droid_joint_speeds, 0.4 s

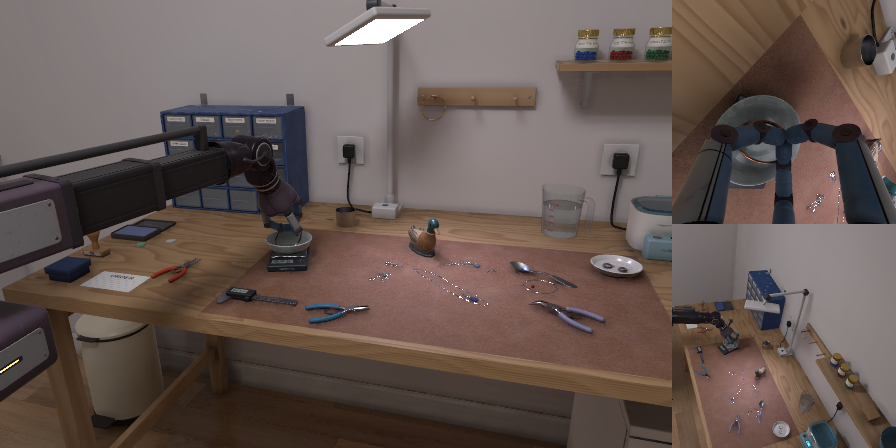R joints -76 135 139 0 -58 60, 252 822 66, 13 52 -85, 94 20 27, 1, tips 0 -7 133, 9 5 133, -7 4 133. Torso joints 554. Camera 717 -258 491, -30 89 -33, 95 31 -3

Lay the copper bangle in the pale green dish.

[0.00, 0.045, 0.045, -0.01, -0.37, 0.00, 1.00, 0.000, 0.000, 0.000, 0.000, 0.000, 0.000, 0.000, 0.000, 0.000, 0.000]
